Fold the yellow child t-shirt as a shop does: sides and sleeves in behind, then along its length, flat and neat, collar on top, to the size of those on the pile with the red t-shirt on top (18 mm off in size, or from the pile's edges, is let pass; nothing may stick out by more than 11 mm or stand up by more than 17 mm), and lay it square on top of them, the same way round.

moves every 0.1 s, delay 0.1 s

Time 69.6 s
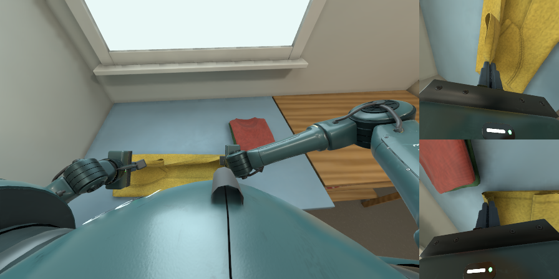C551 R521630330501584555498555416003e586550303 L431618317501584555498555416003e377575234 E505552

R500506496503500500500 L500517489503500500500
R500506497 L500516491
R500506497502500500500 L501515492502500500500
R500505498502500500500 L500514494502500500500
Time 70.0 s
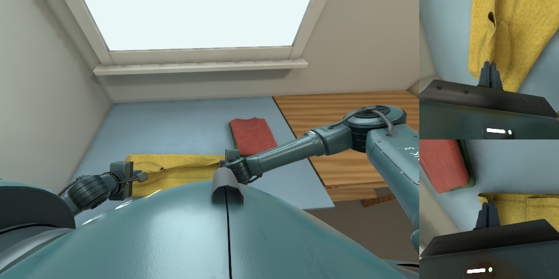C551 R521633328501582558498558419003e586553303 L430625312501581558498558419003e379575226 E505552

R500505499502500500500 L500513496502500500500
R500504500502500500500 L500511498502500500500
R500504499502500500500 L500510498502500500500
R500503499 L500508499
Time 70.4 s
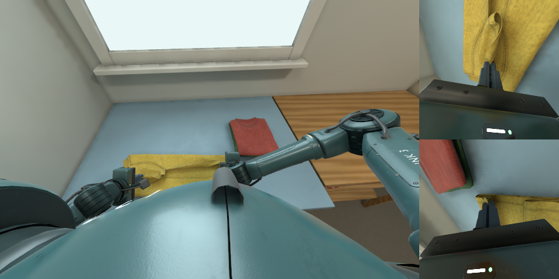C551 R521635327501580560498560420003e585555302 L431631310501580560498560420003e381576221 E505552

R500502500501500500500 L500506500
L500504500501500499500
hold
hold
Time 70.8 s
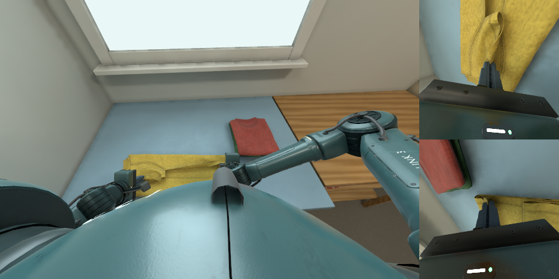C551 R521636327501579561498561421003e585556302 L430633310502579562498562421003e382577219 E505552

hold
R500500498
R500500496
R500500494
R500500494
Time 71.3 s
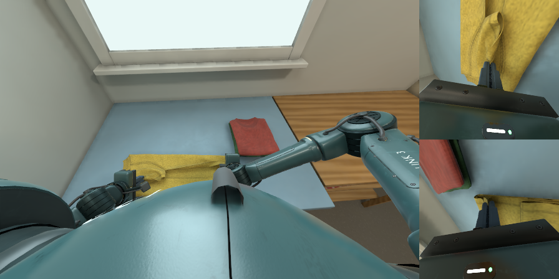C551 R521636326502579561498561421003e585557302 L430633310502578562499562422003e382576219 E505552

R500500495
R500500495
hold
hold
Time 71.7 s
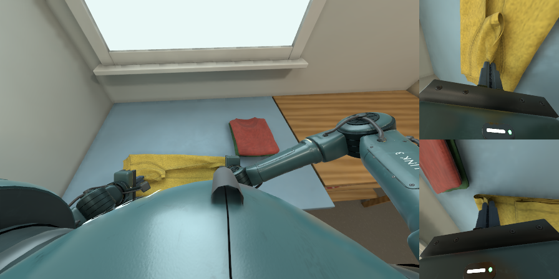C551 R521635324501579561498561421003e585557302 L430633310502578562498562422003e382576219 E505552

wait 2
R500499501500500500519 L500499501500500500520
L500498502
R500499501 L500498502
R500499500500500500494 L500499500499500500495
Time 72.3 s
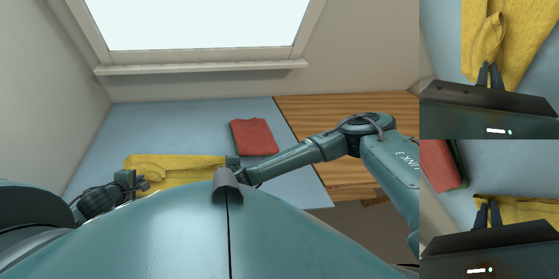C551 R521635324502579561498561421013e585557302 L430633310502578562498562422012e382576220 E505552

R500500496 L500500496498500501487
R500501492499500500505 L500501492496500501500
R500501488497500500510 L499500489493500500508
R500499488496500500514e500497501 L499499489492500500519
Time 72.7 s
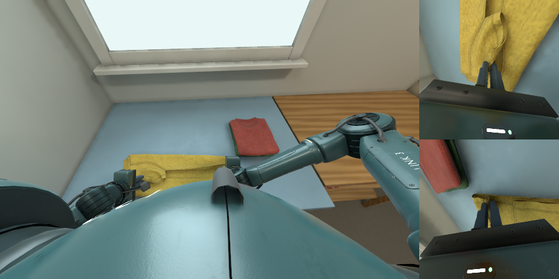C551 R521635322501579561498561421012e585557302 L430633309501580560498560420007e381576220 E505552

R500496487494500500500e501493502 L499497490490500501500
R500493486492500500508 L500496491489500501503
R500490487489500500500 L500494492488500500500
R500487489488500500500 L499493493487500500500
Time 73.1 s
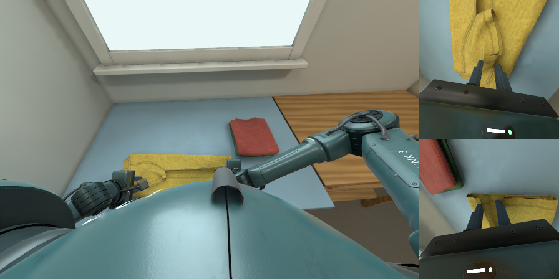C551 R520634317501584554498554416029e586555302 L430632305501588548498548412027e378574225 E505552

R500485494489500500500 L499491494486500500500
R500484497490500500500 L500490495487500500503e496502522
R500484498491500500500 L500488498488500500500e498503522
R500483499491500500504 L500487502489500500500
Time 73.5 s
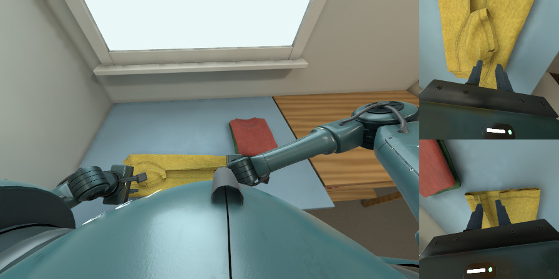C551 R520629314501591542498542409029e588549303 L430629302501594533498533406030e375573233 E505552

R500483500492500500500 L499486505491500501500
R500485500492500500505 L499486507492500501503
R499486501493500500500 L500486508492500500500
R500487502494500500500 L500487509493500500500
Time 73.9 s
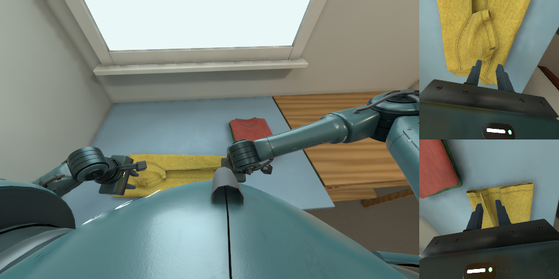C551 R520621314501596529497529404029e590544303 L430622304500598518497518402033e375574243 E505552

R500489502495500500500 L500490508494500500500
R500491501496500500500 L500492507496500500500
R499494501 L500495504
hold
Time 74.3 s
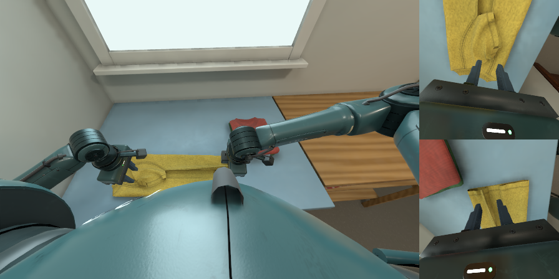C551 R520617314500597522497522403034e591540303 L430618307500600510497510401033e376576251 E505552

hold
hold
R500501501499502500503
R499501503499505501504 L501501501
R498501504498507501500 L501502501499500500500
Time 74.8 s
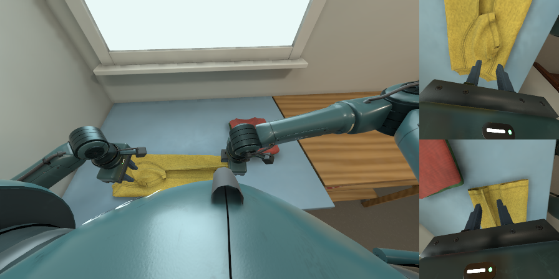C551 R520616315501598521496521402035e591540303 L430617307500600509497509400033e376576252 E505552

R497500505498508501503 L500502502
R497500505498510501500 L500503502
R497501506498511501504e496501502 L501503502499500500497
R497502506498512501500e493500503 L501503502
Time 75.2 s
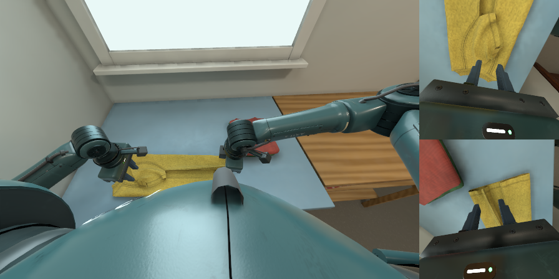C551 R519616316501598519487519403041e590541303 L430618308500600508497508400033e377576252 E505552

R496502507497513501504 L500503503499500500496
R495502507497514502500 L500504503
R496502508497515502505 L501503503
R496503508497516502500 L501504503499500500500
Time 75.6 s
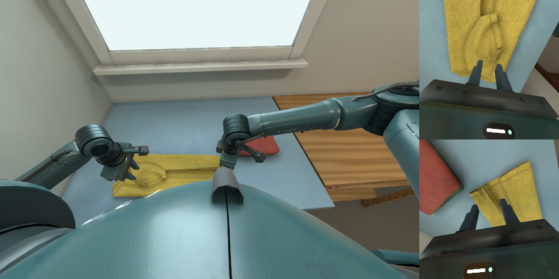C551 R517616319503599514467514407049e587542304 L431619309500600507497507400029e378578254 E505552

R495503508497516502505 L500504503499500500497
R495504508496517502500 L501504504
R495505508496517502505 L501504504499500500500
R495505508496518502500 L501504504
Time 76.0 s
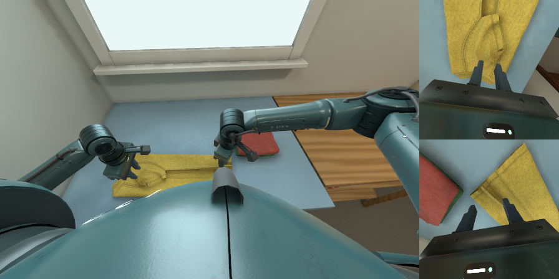C551 R516618322503599510448510415059e585544305 L431621310500600505497505400026e379579255 E505552

R494505507497518502504 L501504504499500500497
R494505507497518502500 L501505503
R495505507496518502505 L501505503499500500500
R495505508497518502500 L501504504
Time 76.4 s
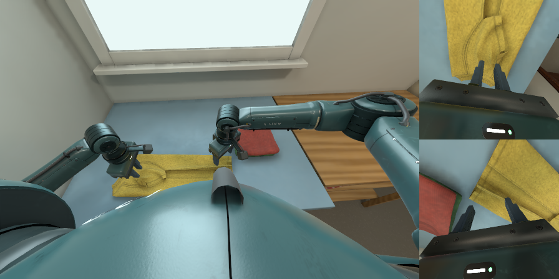C551 R514620326502600504428504431068e583548305 L431623312500600504497504400023e380580256 E505552

R495506508498518501504 L501504504499500500496
R495507507499518501500 L501504504
R496507506500517500504 L500504503499500500500
R496508506500517500500 L500504503499500500500
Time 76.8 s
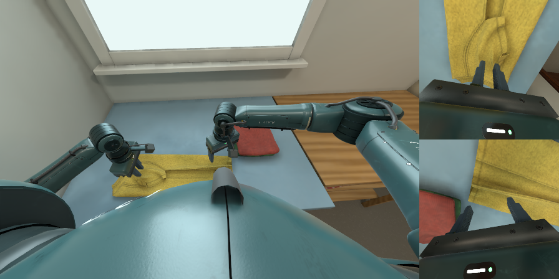C551 R512622329500600499411500455077e580551306 L432625314500600503497503400019e381582258 E505552

R496508506500516500503 L501504503
R497509506500515500500 L501503503
R497508505500514500503 L501503503499500500497
R497508504500513500500 L501503503
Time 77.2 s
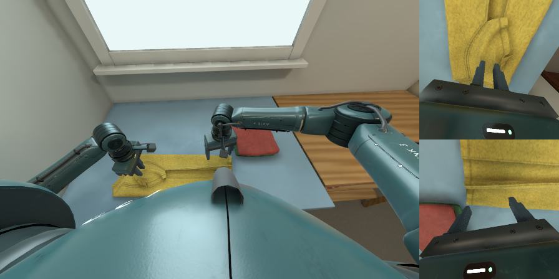C551 R510625331500600499403500475084e578553306 L432626315500600502497502400019e382582259 E505552

R497507504500511500500 L500503502
R498507503501510500500 L500502502
R498506503501509500503 L500502502499500500500
R499505502500508500500 L501502502
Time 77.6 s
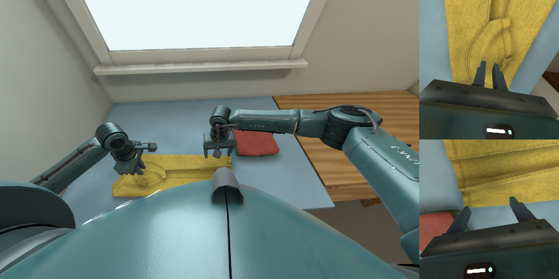C551 R509629333500600500400500492087e576556306 L432627316500600501497501400016e383583260 E505552

R499504502500506500500 L500502501
R499502501500504500500
hold
hold
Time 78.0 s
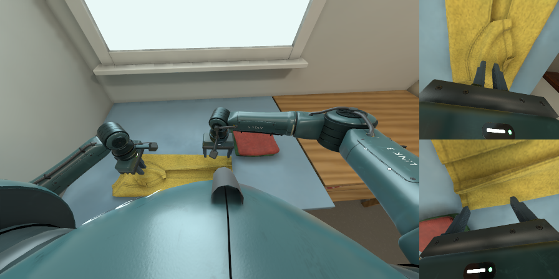C551 R509631334500600500400500503090e575557305 L433628316500600500497500400016e384584260 E505552

hold
R500502499 L500501500
R500503499 L500503499
R499505498 L500504498
R499505497 L501504497
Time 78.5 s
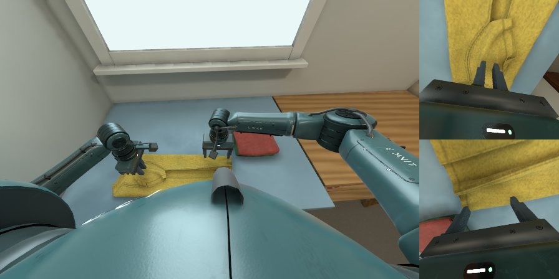C551 R509632334500600500400500503090e575557305 L432629316500600500497500400016e384584260 E505552

R499506496 L501504497
R500505496 L500505496
R500505495500499500500 L500505495
R500504494 L500505495
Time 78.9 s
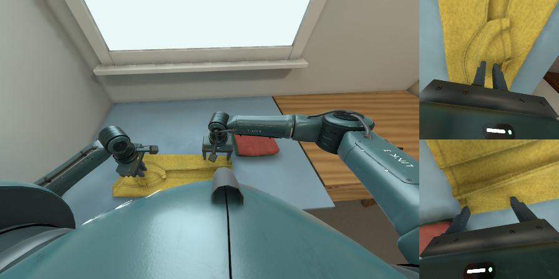C551 R508634332500600500400500503090e575559305 L433631314500600500497500400016e383584259 E505552

R500503493 L500505494
R500502492 L500504494
R500502491 L500503493
R500502490 L500503492
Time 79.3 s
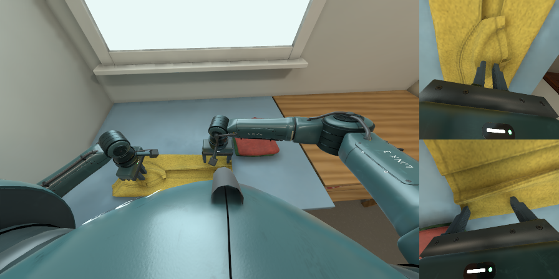C551 R508635329500600500400500502090e575559305 L433632312500600500497500400016e383583257 E505552

R501501490 L500503491
R500501489 L501503491
R500501489 L501502491
R500501490 L500501491
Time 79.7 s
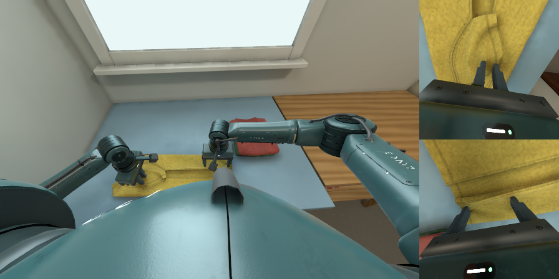C551 R508635325500600500400500502090e577560304 L433634309500600500497500400016e382582254 E505552

R500501491 L499501491500500500497e498498491
R500501491 L499501492
R500501492 L500502493
R500502493 L500502495
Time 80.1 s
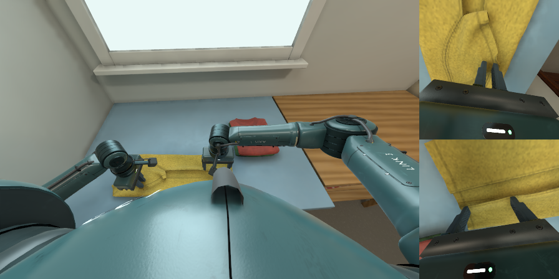C551 R508636321500600500400500503090e578561303 L432634305500600500497500400013e381582251 E505552

R500502494 L500502497
R500502496 L500503498
R500502497 L500504498
R500503498 L500504498
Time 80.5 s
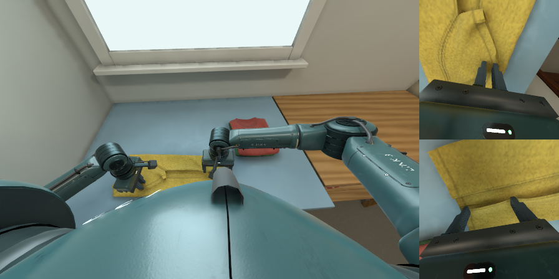C551 R508637319500600500400500503090e578561303 L432635304500600500497500400013e380581250 E505552

hold
L500501500
hold
hold
R500496500 L500495500501500500503
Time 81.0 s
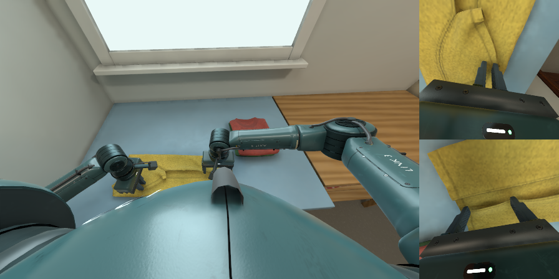C551 R508638318500600500400500502090e578562303 L432636303500600500497500400013e380581249 E505552

R500492500500500500497 L500490500
R500489500 L500486500500500500500
R501488500500501500496 L501485500
R501487501e502490503 L501484500
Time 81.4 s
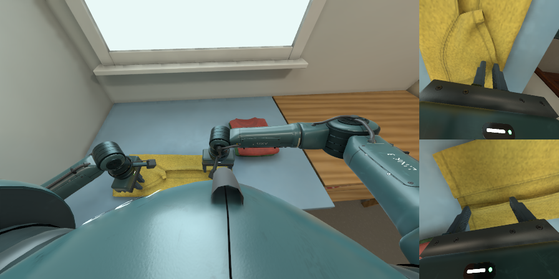C551 R508634318500600500400500503085e578561303 L433632303500600500497500400016e379580250 E505552

R501486501 L501484500500500500503
R500488501 L502486500500497500500
R501491501499500500492 L504489501500493500500
R502494503 L509491501500489500500e505507507
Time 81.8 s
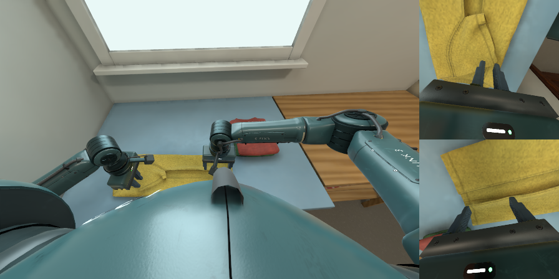C551 R508629319500600500400500503081e579557304 L433626303500600500500500400019e379579252 E505552

R505496506500500500492 L513492500500486500504e505505512
R508497508 L519493500500484500500e507507516
R510498511500500500491 L525493500500484500500e511511520
R513498514 L531493500500483500500e517513526
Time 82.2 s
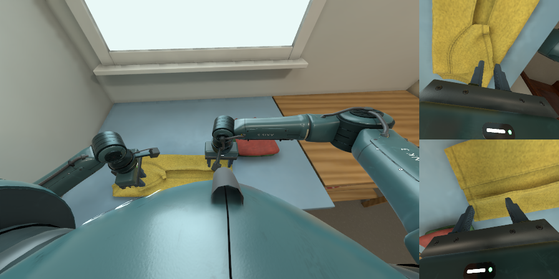C551 R511627321500600500400500503065e581556304 L440623303500600500520500402023e381582256 E505552

R515498516500500500490 L536493500500482500504e520514530
R516498517 L539494500500481499500e525514532
R516499517500500500490 L542495499500481499500e529515533
R514499515 L543497499500481500500e532513533
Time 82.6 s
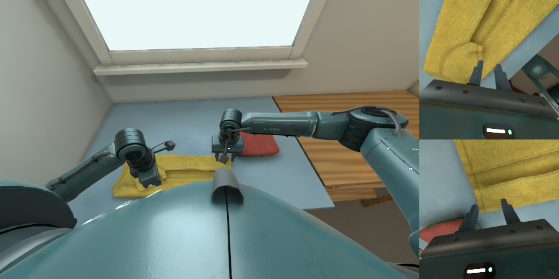C551 R517626328500600500400500503047e585554303 L455620303500600500544500410027e390587268 E505552

R512499512500500500493 L543498498500481500504e534511531
R508500508 L541498498500481500500e532506529
R504500504 L539499497500481499500e530502528
L537501497501481499500e528501525
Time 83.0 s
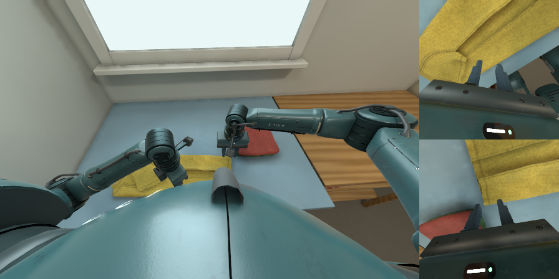C551 R521626332500600499400500503036e587553302 L470619302499600500564501423031e404592281 E505552

R501501501 L536503497500481499500e529502521
L535503497500482500500e531503516
R500501500 L535504497500483500503e531503513
R500502499 L534506497500484499500e528500513
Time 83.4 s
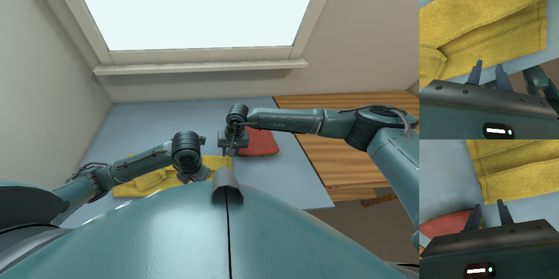C551 R522626332500600499400500503036e587553302 L487620300499600501584501445031e417593290 E505552

L532507497500484499500e525496515
R500502500 L531507497500484499500e524493517
R500502500 L531508497500485499500e523492516
R500503500 L529508497500486499500e523493513
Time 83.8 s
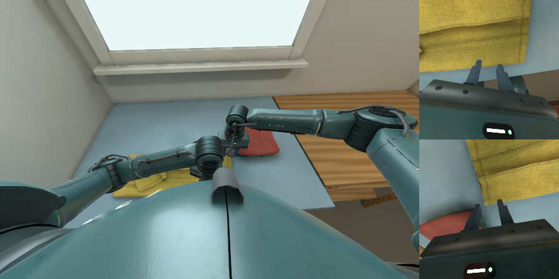C551 R522627332500600499400500503036e587553302 L501622299499600500594501466034e428591296 E505552

R500503500 L527508497500488500500e522494510
L524508497500489500500e521494508
R499502500 L522508497500489500500e518493508
R499502500 L521507497500490499500e516493508
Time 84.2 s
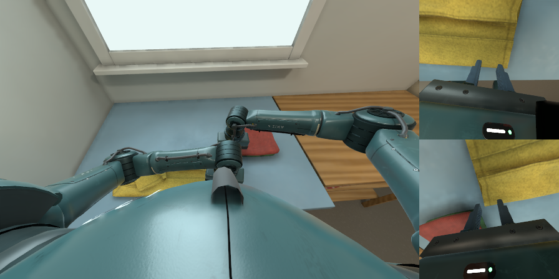C551 R522628332500600499400500503036e587554302 L512626297499600500599501483034e438589300 E505552

R500502500 L518506498500492499503e515493507
R500502500 L515506498500493500500e513496503
L513505498500494500500
R500501500 L508503499
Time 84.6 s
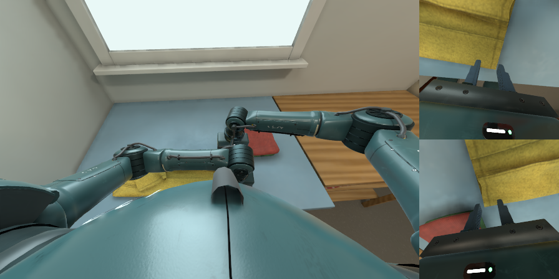C551 R521629332500600499400500503036e587554302 L519629296499600500600501495037e444586303 E505552

L503501500500499499500
hold
hold
R499501499 L498501500
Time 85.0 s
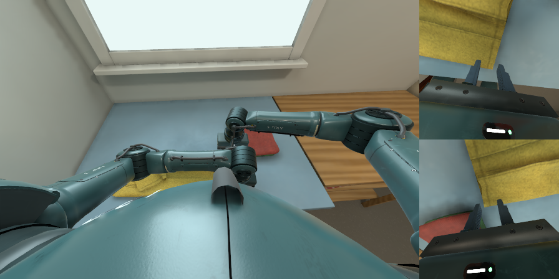C551 R522629332500600499400500503036e587554302 L520629296500600500600500497037e446587302 E505552

R497503498 L496503501
R495505497 L495505501
R495506497501500499500 L494506501
R495507497 L495507501
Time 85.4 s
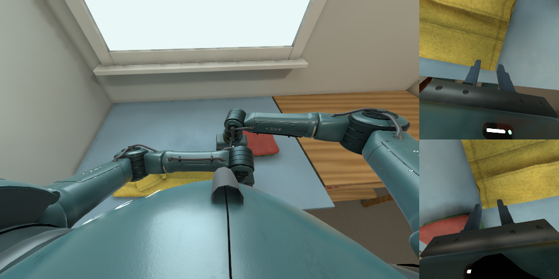C551 R520630332500600499400500503036e586555302 L519630297500600500600500497037e445587302 E505552

R496508498 L495508501
R498509499 L497509501
R499509500 L498509500
R499509500 L500509500
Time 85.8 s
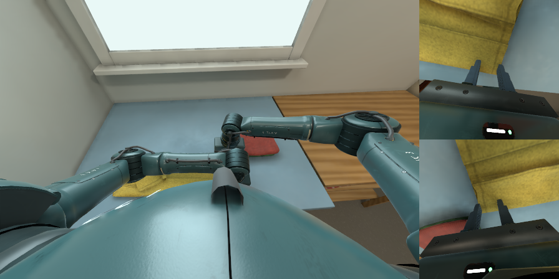C551 R519634331501600500400501503036e584557302 L517634297500600500600500497037e442588301 E505552

R499508500 L500508500
R500507500 L500507500
R501505500 L500505500500500500497
L500503500500500500509
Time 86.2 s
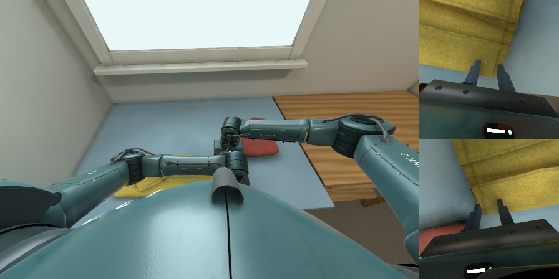C551 R519637331501600500400501503036e583559302 L517637297500600500600500497037e442589301 E505552

R500501500 L500501500500500500490
hold
L500501500500500500505
hold
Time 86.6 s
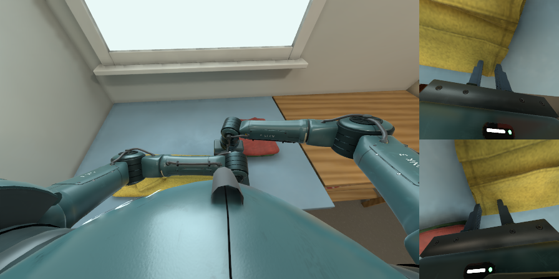C551 R519638331501600500400501503036e583559302 L517637297500600500600500497027e442589300 E505552

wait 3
R500501500 L499502500
R500502500
R500503500 L500503500
hold
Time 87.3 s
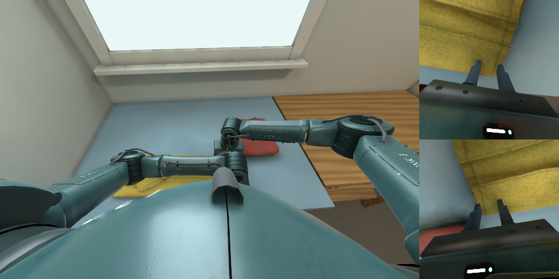C551 R519638331501600500400501503036e583559302 L517638297500600500600500497036e442589300 E505552

R500502500
R500503500
L499503500
R500503500
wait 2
L500504500
R500504500
R500504500500500500495 L499503500500500501495
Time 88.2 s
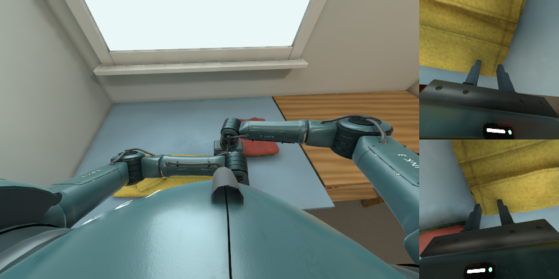C551 R519638331501600501400501503036e583559302 L517638297500600500600500497035e442589300 E505552

R499503500 L498503500
R498503500500500500493 L497503500499500500492
R498503500 L496503500
R498504499499500500496 L496503500500500501497
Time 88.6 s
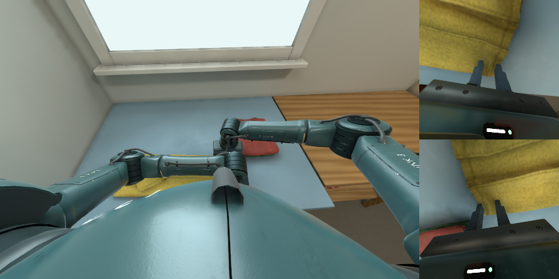C551 R518638331501600501400501503026e582560302 L517638297501600500600499497026e441589300 E505552

R497503499 L496504501
R497503499499500500495 L496504501500500501495
R497504500 L495503501
R497504500500500501495 L495503500500499501495
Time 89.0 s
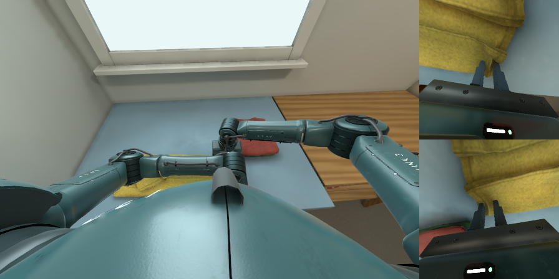C551 R517638331501600500400501503019e582560303 L516638297501600500600499496019e440589301 E505552

R497503499 L496504500
R498503499500500500493 L496504500500500501492
R497504499500500500493 L496504500499500500492
R497504500 L495504500
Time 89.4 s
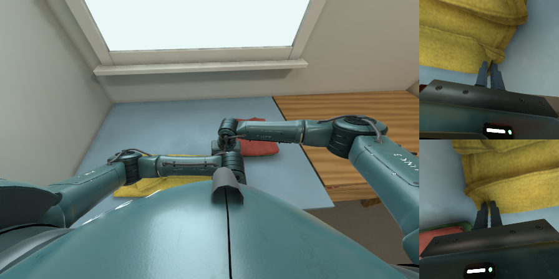C551 R516638331500600501400500503008e581560303 L515638297500600501600500497009e439589300 E505552

R497504500499500500500 L495503500500500501500
hold
R498503499 L497504501
hold
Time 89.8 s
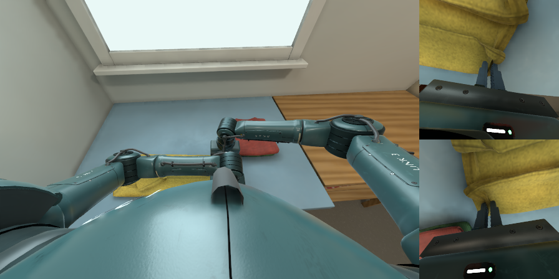C551 R515639331501600501400501503008e580560303 L514638297501600500600499497009e438589300 E505552

R499504499
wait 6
R500500499 L498500500
R501496499 L499496500
R502491500 L502491500
